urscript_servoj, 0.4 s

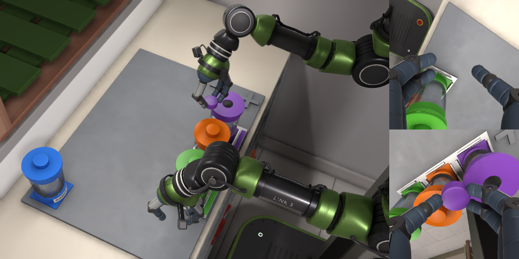R joints -14 -4 108 34 -80 134, 437 -63 1019, -9 5 -99, -45 -89 -1, 28, tips 0 -22 145, 12 23 146, -12 23 146. L joints 4 -22 117 -16 -58 -154, 381 268 978, 0 0 -100, 90 44 0, 45, tips 0 32 145, 12 -31 147, -12 -31 147. Torso joints 830. Base. Camera 233 692 1918, 18 -57 -80, -91 -41 9
servoj([-0.2357, -0.0717, 1.8854, 0.5861, -1.3995, 2.3320]) # right
rq_move(198) # right
set_thumb([0.000, -0.022, 0.145]) # right
set_index([0.012, 0.023, 0.146]) # right
set_middle([-0.012, 0.023, 0.146]) # right
servoj([0.0707, -0.3909, 2.0454, -0.2839, -1.0095, -2.6891]) # left
rq_move(163) # left
set_thumb([0.000, 0.032, 0.145]) # left
set_index([0.012, -0.031, 0.147]) # left
set_middle([-0.012, -0.031, 0.147]) # left
set_torso([0.830])
set_base([0.000, 0.000, 0.0000])

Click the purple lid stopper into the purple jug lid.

servoj([-0.1123, -0.2104, 1.9926, 0.5779, -1.3690, 2.3284]) # right
rq_move(229) # right
set_thumb([0.000, -0.008, 0.140]) # right
set_index([0.012, 0.010, 0.142]) # right
set_middle([-0.012, 0.011, 0.142]) # right
servoj([0.0698, -0.3882, 2.0426, -0.2852, -1.0103, -2.6885]) # left
